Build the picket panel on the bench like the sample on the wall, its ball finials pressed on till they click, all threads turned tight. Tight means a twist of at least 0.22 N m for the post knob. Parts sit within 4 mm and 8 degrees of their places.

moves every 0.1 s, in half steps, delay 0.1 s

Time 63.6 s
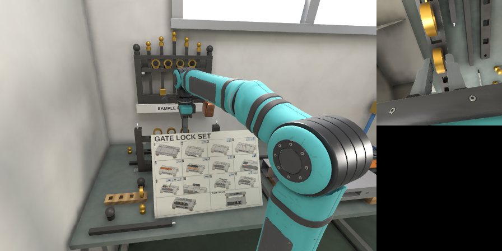C526 R498604443501600500485501599022

hold
R499482497
R500458496
R495434479507490499500
R484424452519476498500
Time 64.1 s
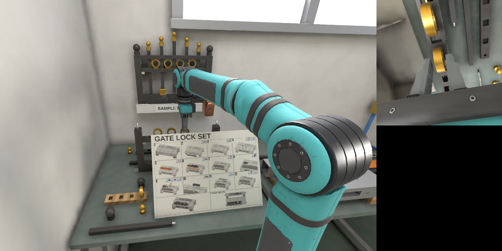C526 R498602443501600499485501599022

R471424416531462496500
R461428388539450493500
R452436370539444489500
R444446364533440483500
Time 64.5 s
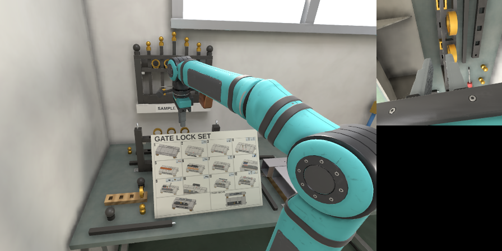C526 R494590432502599513469488594022

R438468363529438479503
R431500366523434476500
R428534373522430475500
R428568382521426477500
